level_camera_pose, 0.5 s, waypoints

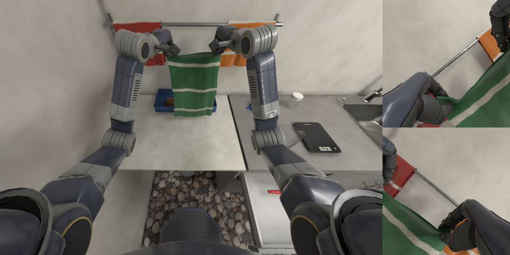R 105 223 581, -15 80 58, -19 -60 78, 0, tips 14 39 124, 23 51 126, 5 51 125, -12 47 122, -28 49 109. L -87 234 582, 15 80 58, -20 60 -78, 0, tips 16 -42 122, 16 -56 126, 4 -53 124, -12 -49 122, -28 -51 109. Base. Head 0 52. Camera 943, 0 79 61, 100 0 0
R526556395485580558481440578000t500500500i500500500m500500500r500500500l500500500 L478559395515580558480560422000t500500500i500500500m500500500r500500500l500500500 B500500500 E500500

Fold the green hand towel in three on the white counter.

R526563394487583554480444580000t505531485i496481491m500491495 L478566395514583554480556420000t503476488i503519493m500505498r500499500
